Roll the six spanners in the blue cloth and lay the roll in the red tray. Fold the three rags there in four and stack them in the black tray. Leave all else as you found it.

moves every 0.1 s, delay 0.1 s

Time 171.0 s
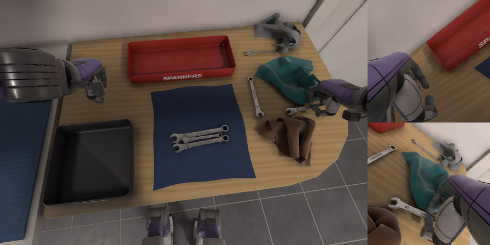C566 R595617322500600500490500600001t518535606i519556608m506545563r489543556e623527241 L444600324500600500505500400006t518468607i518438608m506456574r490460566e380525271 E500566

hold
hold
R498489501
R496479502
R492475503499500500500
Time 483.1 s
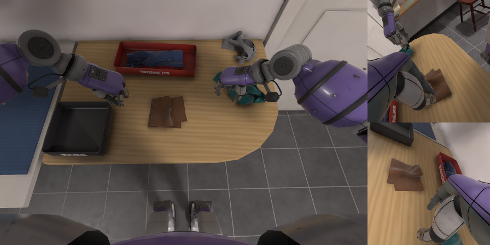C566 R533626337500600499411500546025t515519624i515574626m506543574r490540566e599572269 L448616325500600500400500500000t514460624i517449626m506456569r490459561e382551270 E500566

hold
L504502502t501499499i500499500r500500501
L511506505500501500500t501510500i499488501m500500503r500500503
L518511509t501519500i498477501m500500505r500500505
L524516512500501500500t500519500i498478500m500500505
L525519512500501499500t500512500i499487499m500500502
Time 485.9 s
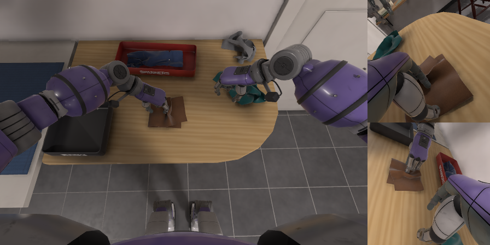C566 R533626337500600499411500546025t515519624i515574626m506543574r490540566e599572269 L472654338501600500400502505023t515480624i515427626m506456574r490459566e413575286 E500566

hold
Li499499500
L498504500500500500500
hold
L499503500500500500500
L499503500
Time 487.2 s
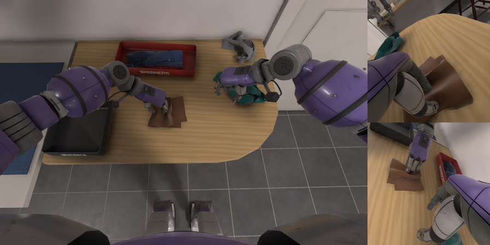C566 R533626337500600499411500546025t515519624i515574626m506543574r490540566e599572269 L473654338503600500400503505011t515472625i515436626m506456574r490459566e413575286 E500566

L501504499t502475491i504524490m500500497r500500497
L502503499t504465484i506532483
Lt504473487i505523488m500500497r500500497
L501502499m500500497r500500497
L501503499i504523488m500500497
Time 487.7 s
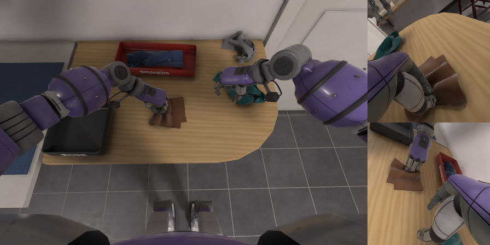C566 R533626337500600499411500546025t515519624i515574626m506543574r490540566e599572269 L473654337502600500400502505000t516461622i517447622m507456569r490459561e414576286 E500566

L502503500t503474488i505523488m500500497r500500497
L502504500t503476489i504521489m500500497
Lt502479491i503519491m500500497r500499497
Lt502483494i503515494m500500497
Lt501486495i502512495m500500497r500499498
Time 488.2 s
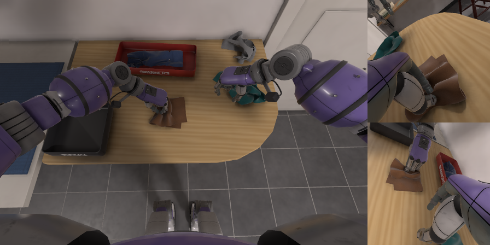C566 R533626337500600499411500546025t515519624i515574626m506543574r490540566e599572269 L474654338503600500400503505000t517462623i520447623m507456565r490458557e414576286 E500566

L500504498t500488496i499510496m500499498r500499499
Lt499492498i497506498m500499498r500499499
Lt500495499i499503500
L500503500t501491497i501506498
Lt502489497i502508497
L499503500t502488496i502509497
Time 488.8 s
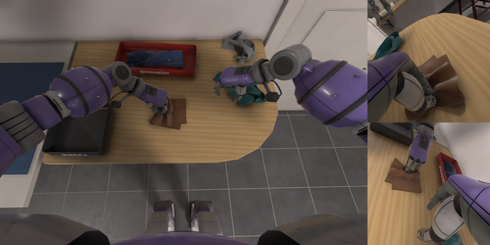C566 R533626337500600499411500546025t515519624i515574626m506543574r490540566e599572269 L474654338502600500400502505000t515462623i518448624m507455562r490457556e414576286 E500566

L499502500
L500502499
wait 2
L499494500500499501500
L498487499
L497483500500498501500
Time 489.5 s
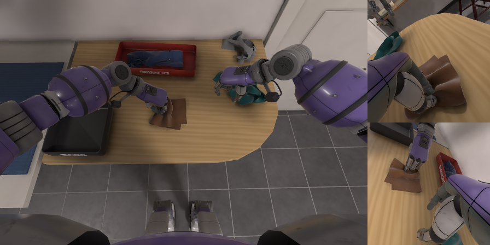C566 R533626337500600499411500546025t515519624i515574626m506543574r490540566e599572269 L474650337501600500400501504000t515462623i518448624m507455562r490457556e412575285 E500566

L498485500500498501500
L498490500500499501500
hold
L500500500
hold
L500499500
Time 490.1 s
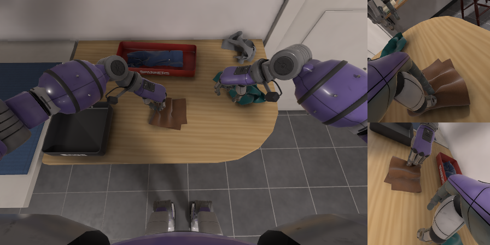C566 R533626337500600499411500546025t515519624i515574626m506543574r490540566e599572269 L473647337500600500400500503000t515462623i518448624m507455562r490457556e410573285 E500566

L500494499
L499488498
L497480497
L496475496
L494474496500499500500
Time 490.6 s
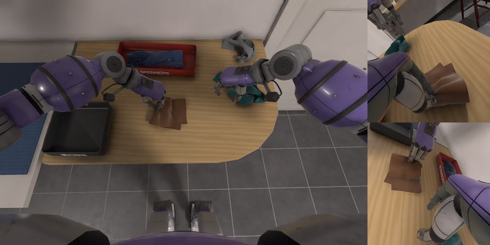C566 R533626337500600499411500546025t515519624i515574626m506543574r490540566e599572269 L472639336500600500400500503000t515462623i518448624m507455562r490457556e405570285 E500566

L492476495
L491478494
L491480494
L490482494500499500500
L488484493
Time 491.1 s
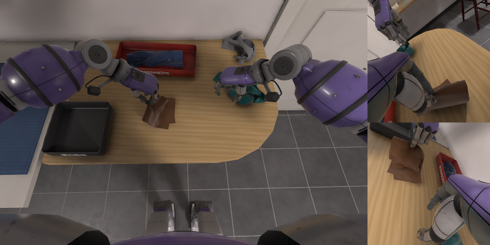C566 R533626337500600499411500546025t515519624i515574626m506543574r490540566e599572269 L467627333500600500400500501000t515462623i518448624m507455562r490457556e397564281 E500566

L485485492t501488496i501509496
L483485491e484486492
L481487491
L479488491t501488496
L477489490
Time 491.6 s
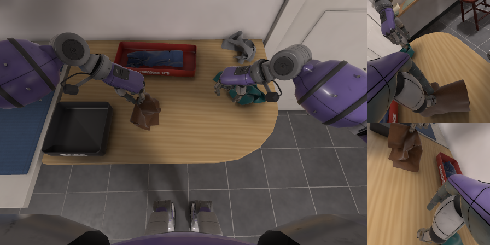C566 R533626337500600499411500546025t515519624i515574626m506543574r490540566e599572268 L458620329500600501400500501000t515462623i518447624m507455562r490457556e389558276 E500566

L476491490
L479493491
L484495493499499500500
L491498497
hold
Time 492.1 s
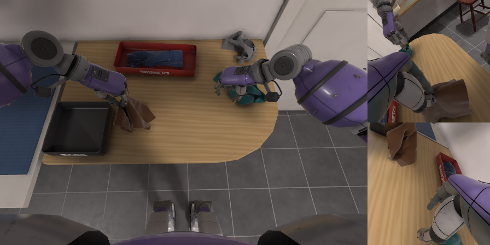C566 R533626337500600499411500546025t515519624i515574626m506543574r490540566e599572269 L449617325500600500400500500000t515462623i518447624m507455562r490457556e383553270 E500566

hold
hold
hold
hold
hold
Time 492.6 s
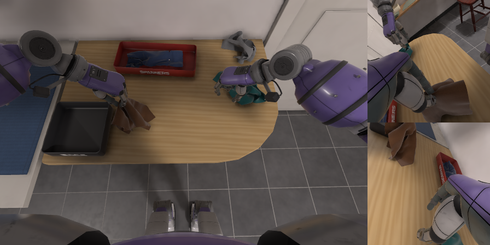C566 R533626337500600499411500546025t515519624i515574626m506543574r490540566e599572269 L448617325500600500400500500000t515462623i518447624m507455562r490457556e383553270 E500566

hold
hold
hold
hold
hold
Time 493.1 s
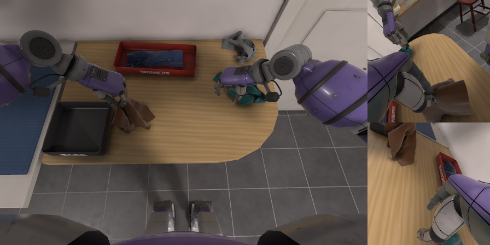C566 R533626337500600499411500546025t515519624i515574626m506543574r490540566e599572269 L448617325500600500400500500000t515462623i518447624m507455562r490457556e383553270 E500566

hold
R495501500500501500500 L499502501
R489501500500502500500t500499500i500501500 L497504502
R482503499500502500500 L494507504
R479504499500503500500 L492508506
R476504498500504500500 L492510507
R476504498500504499500 L493510507
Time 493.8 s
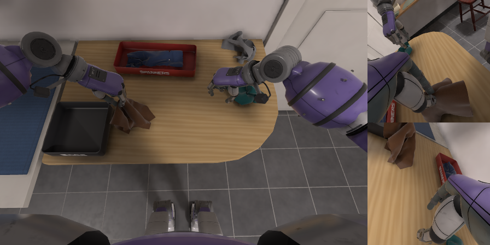C566 R525627336500600499413500550026t515518624i515575626m506543574r490540566e594576270 L446620327500600500400500500000t515462623i518447624m507455562r490457556e384554270 E500566

R476505498500504499500 L493511507
R476505499500503500500 L492511508
R475505498500503500500 L492511509
R476504498 L492511509
R477505497501502500500 L492512509
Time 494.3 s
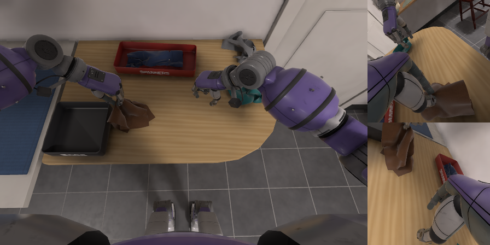C566 R512630335501600499417501555026t515518624i515575626m506543574r490540566e585582272 L442625331500600500400500500000t515462623i518447624m507455562r490457556e386557272 E500566

R476506497501502500500 L493513509
R477506497 L493513510
R476505497500501500500 L492513510
R476505497500502500500 L492514511
R476506496 L492514511
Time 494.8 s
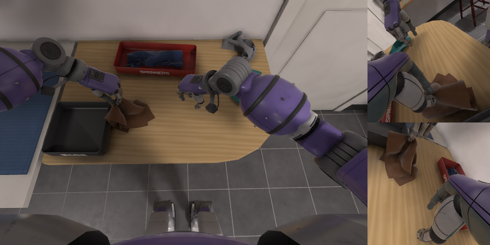C566 R499633334501600499419501558026t515518624i515575626m506543574r490540566e575586274 L437633337500600500400500500000t515462623i518447624m507455562r490457556e391561276 E500566

R477506496500501500500 L492514512501500501500
R478506497500501500500 L493514511
R481505497500501500500 L494513510
R487504497500501500500 L496509507500500500500
R493502498 L498504504
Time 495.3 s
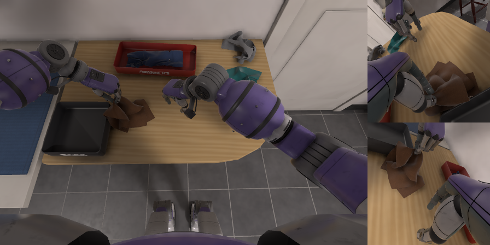C566 R488636332501600499420501560026t515518624i515575626m506543574r490540566e567590274 L434640342500600500400500500000t515462623i518447624m507455562r490457556e396564280 E500566

L499501501
hold
hold
R494500502501501501500
R487500503502501502500
R480502504502501503500
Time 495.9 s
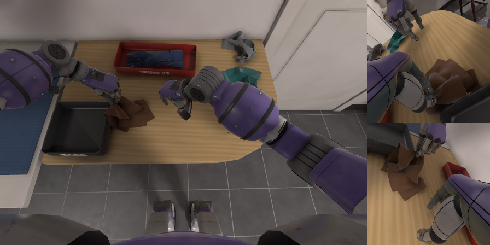C566 R485636333499600500420499560026t515518624i515575626m506543574r490540566e565590274 L434640342500600500400500500000t515462623i518447624m507455562r490457556e396564280 E500566

R476504505503502503500
R474505505503502504500
R476506504503502504500
R478508503504502504500
R480509503504503504500
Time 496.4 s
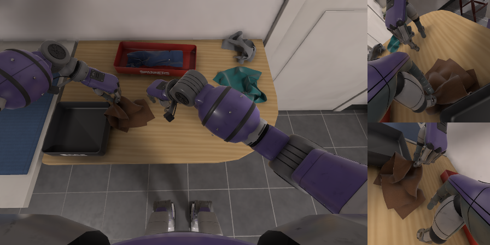C566 R474638335494600505422492563026t515518624i515575626m506543574r490540566e555593274 L434640342500600500400500500000t515462623i518447624m507455562r490457556e396564280 E500566

R482510502503503504500
R483511502503502504500
R485512501504502504500
R487513501504502504500
R488515501
